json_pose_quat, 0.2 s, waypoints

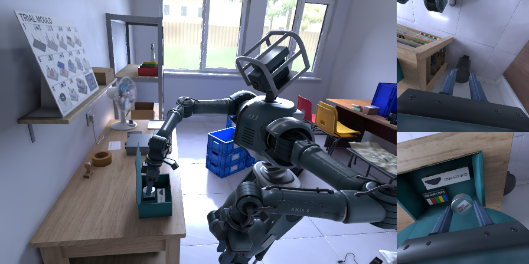R 536 54 107, 20 0 -98, 2 100 0, 49. L 331 441 153, 18 -9 -98, 1 100 -9, 30. Base. Camera 512 865 703, -19 -90 -38, -98 19 6
{"right": {"position": [0.536, 0.054, 0.107], "rotation": [0.100, 0.008, 0.995, 0.000], "gripper": 0.049}, "left": {"position": [0.331, 0.441, 0.153], "rotation": [0.091, 0.001, 0.995, -0.045], "gripper": 0.030}, "base": [0.000, 0.000, 0.000]}

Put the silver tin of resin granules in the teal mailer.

{"right": {"position": [0.538, 0.055, 0.067], "rotation": [0.102, 0.007, 0.995, 0.001], "gripper": 0.046}}
